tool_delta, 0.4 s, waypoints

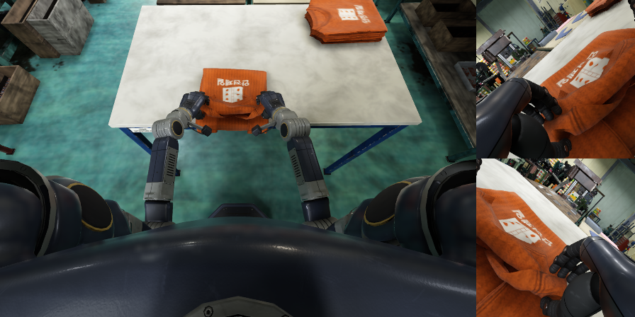R 94 609 449, -13 91 40, -27 -42 87, 34, tips 15 22 124, 21 72 125, 4 72 125, -13 72 122, -28 74 109. L -135 611 448, 12 91 40, -27 41 -87, 35, tips 15 -22 124, 21 -72 125, 4 -72 125, -13 -72 122, -27 -74 109. Base. Head 0 69. Camera 1453, 0 93 36, 100 0 0

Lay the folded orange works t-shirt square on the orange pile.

R549378459519500500501t500500500i500500500m500500500r500500500l500500500 L549622459481500499501t500501500i500500500m500500500r500500500l500500500 B500500500
